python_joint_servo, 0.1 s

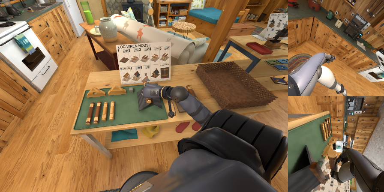R joints -19 38 15 136 43 -50 -60, 480 -340 155, 73 -32 -61, 47 88 11, 11, tips 15 28 124, 15 63 125, 7 45 62, -10 42 56, -22 42 51. L joints -37 100 77 129 63 -104 160, 485 384 507, 89 -7 -45, 6 -96 28, 96, tips 15 12 123, 21 -106 124, 4 -106 125, -13 -107 122, -28 -104 102. Torso joints 711. Base. Head -36 48. Camera 134 -76 622, 53 -37 -76, -58 -81 -1
right.servo_j([-0.323, 0.655, 0.269, 2.370, 0.752, -0.874, -1.041])
right.gripper.move(0.011)
right.move_thumb(0.015, 0.028, 0.124)
right.move_index(0.015, 0.063, 0.125)
right.move_middle(0.007, 0.045, 0.062)
right.move_ring(-0.010, 0.042, 0.056)
right.move_little(-0.022, 0.042, 0.051)
left.servo_j([-0.648, 1.750, 1.345, 2.260, 1.093, -1.817, 2.785])
left.gripper.move(0.096)
left.move_thumb(0.015, 0.012, 0.123)
left.move_index(0.021, -0.106, 0.124)
left.move_middle(0.004, -0.106, 0.125)
left.move_ring(-0.013, -0.107, 0.122)
left.move_little(-0.028, -0.104, 0.102)
torso.move(0.711)
base.move(0.000, 0.000, 0.000)
head.move(-0.623, 0.839)

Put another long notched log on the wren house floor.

right.servo_j([-0.506, 0.722, 0.480, 2.334, 0.984, -0.773, -1.172])
right.gripper.move(0.000)
right.move_thumb(0.016, 0.043, 0.119)
right.move_index(0.017, 0.048, 0.120)
right.move_little(-0.022, 0.041, 0.051)
left.servo_j([-0.647, 1.749, 1.345, 2.260, 1.092, -1.818, 2.784])
